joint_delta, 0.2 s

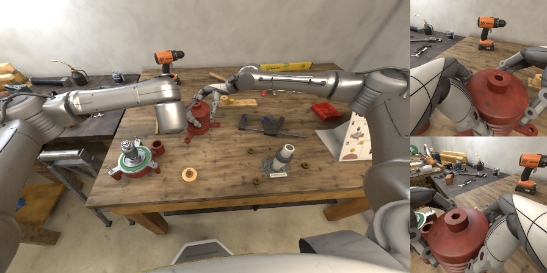R joints 72 60 -72 108 101 -34 32, 636 -65 166, -34 50 -80, 82 57 1, 82, tips 10 -3 134, 23 99 136, 5 92 135, -11 90 131. L joints 74 38 -65 118 -146 92 -45, 601 -18 163, 34 -50 -80, -83 -56 0, 83, tips 10 1 135, 23 -102 137, 5 -95 135, -11 -100 131. Torso joints 783. Base. Camera 137 -12 579, 65 -9 -76, -14 -99 0

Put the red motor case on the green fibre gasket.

R529502484551419517633485t503560489i500461494m501475494r500500500 L514539522525536490479485t506430483i499536500m501519497r500500500 T503 B500500500
